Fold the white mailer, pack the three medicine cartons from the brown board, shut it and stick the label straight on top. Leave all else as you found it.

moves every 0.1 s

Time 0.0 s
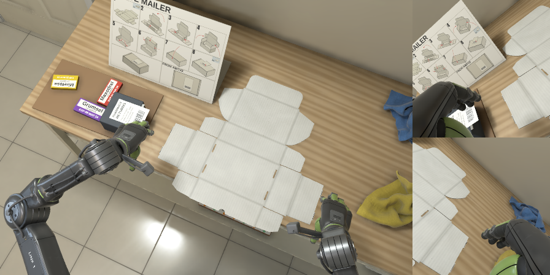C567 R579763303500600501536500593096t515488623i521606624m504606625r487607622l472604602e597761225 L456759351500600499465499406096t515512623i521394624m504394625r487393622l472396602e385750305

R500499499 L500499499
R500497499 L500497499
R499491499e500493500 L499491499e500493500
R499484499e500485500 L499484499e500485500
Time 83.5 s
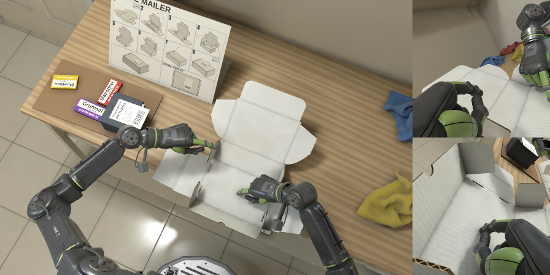C567 R544809328499600496416502553000t533578595i529610622m505540564r490538558l478538554e597771252 L494787358554584491417550475000t532422595i529390622m505460564r490463559l478463555e395763309

Ri498494502 L500492487
L501498497499501500500
Ri498493502
Ri498494501
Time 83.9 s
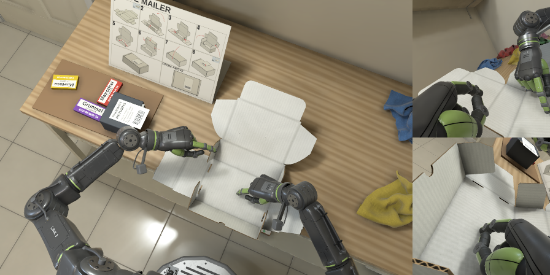C567 R544809328499600496416502553000t533578595i529610622m505540564r490538558l478538554e597771252 L494786357554584489417550475000t532422595i529390622m505460564r490463559l478463555e394762308

Ri498495501
hold
Lt505498500i500494497m500501506r500500501
Ri498495502 Lt515491497i499485492m500496534r500503515l500502504
Lt520484491i498473482m499455561r498481552l497496531
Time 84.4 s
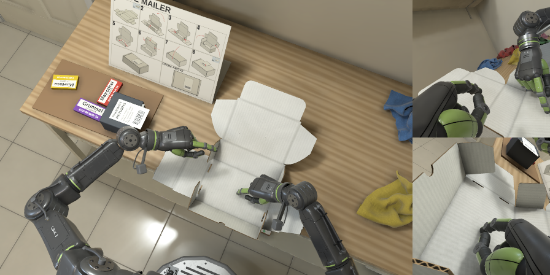C567 R544809328499600496415502553000t533578595i529610621m505540564r490538558l478538554e597771252 L494786357554584489417550475000t538419595i529384619m505462574r490464562l478463556e394762308

Lt518480483i498474480m499396538r493427557l488461549
Ri498495502 Lt507481481i498482484m499393503r493393522l485420530
Lt502488486i499492491m500432477r495413488l485420499
Lt499494492l489453482
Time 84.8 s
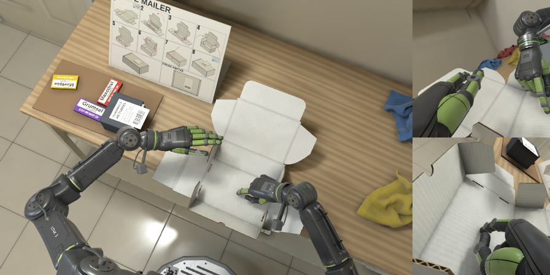C567 R544809328499600496415502553000t533578595i529610621m505540564r490538558l478538554e597771252 L494786357554584489417550475025t556398577i527358599m504358613r483378616l466407604e394762308

Lt500499499m500494494r499488489l497485488
L501500499499501500500l499495495
L503504499495505501500
L506508498490510502500m500499498
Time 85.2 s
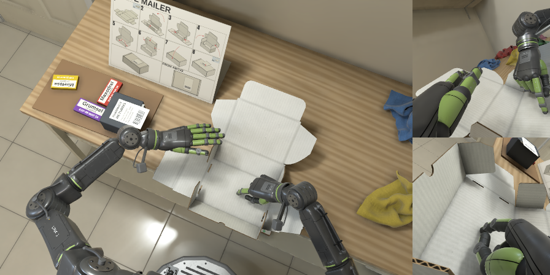C567 R544809328500600496415502553000t533578595i529610621m505540564r490538558l478538554e597771252 L495786356553583486417549476029t556396574i527357597m504346602r482355598l460378586e395763309

L507510498487513502500t501501500m500498498
L507510499487513502500m500499499
L507510500488513502500t499500500m500501501
L507510501488513502500t499500500m500501501
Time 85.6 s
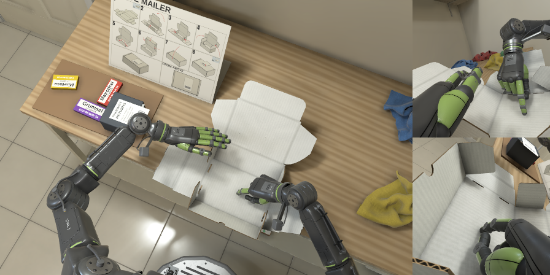C567 R544809328499600496415502553000t533578595i529610621m505540564r490538558l478538554e597771252 L498791355545579458411543485031t556397574i526357597m504346601r482355598l460377585e408765317

L507510502487512503500
L507510503487512503500m501500500
L507510503488513502500m500501500
L506510502489512502500
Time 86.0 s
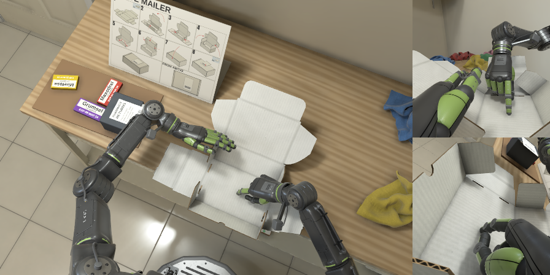C567 R544809328499600496415502553000t533578595i529610621m505540564r490538558l478538554e597771252 L500796355532570436408538495030t555396574i526357597m505347602r482355598l460377585e426764325

L502509497493507502500
L497508492
Ri498494502 L494509489
L494508489
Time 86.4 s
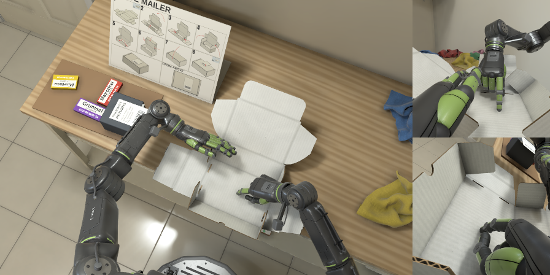C567 R544809328499600496415502553000t533578595i529610621m505540564r490538558l478538554e597771252 L500799353527566430407536499030t555396574i526357597m504347602r482355598l460377585e430765325

L495503487503500499500e482504493
L495500485505500498500l499500500
L494501483505500498500l499501501
L494502483505500498500l499501501
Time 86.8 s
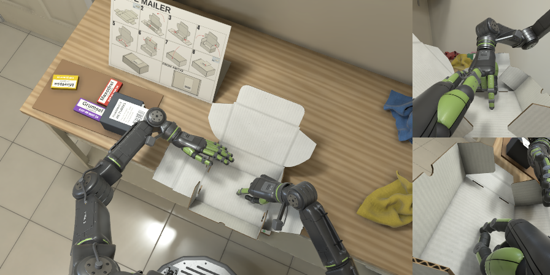C567 R544809328499600496415502553000t533578595i529610621m505540564r490538558l478538554e597771252 L498800347529570434408539501030t555396574i526357597m504347602r482355598l460375583e421767321

L494503482505500498500
L494504483506500498500l500502502
L494506484505500498500l500502502
L495507484504500498500l500502502
